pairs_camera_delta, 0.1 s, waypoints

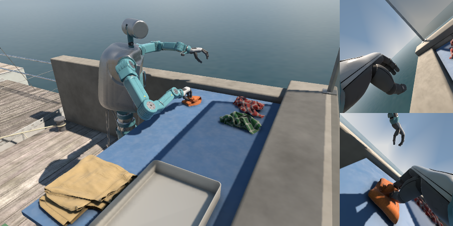R 142 -111 1760, 41 53 74, 55 -79 26, 1, tips 14 34 125, 22 48 125, 8 51 126. L 277 -437 1966, 60 74 32, -80 50 34, 42, tips 15 -18 124, 21 -75 125, 4 -75 125. Base. Camera 752, -3 -89 -46

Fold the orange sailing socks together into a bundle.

R: position x=-1 y=+1 z=-1 rotation rx=+0.0 ry=+0.2 rz=-0.6 grip=-1 thumb thumb_x=+2 thumb_y=+5 thumb_z=-4 index index_x=-1 index_y=+10 index_z=+0 middle middle_x=-4 middle_y=+8 middle_z=-2 | L: position x=+0 y=+0 z=+0 grip=+1 thumb thumb_x=+0 thumb_y=+0 thumb_z=+0 index index_x=+0 index_y=+0 index_z=+0 middle middle_x=+0 middle_y=+0 middle_z=+0 | base forward=+0 left=+0 turn_left=+0.0
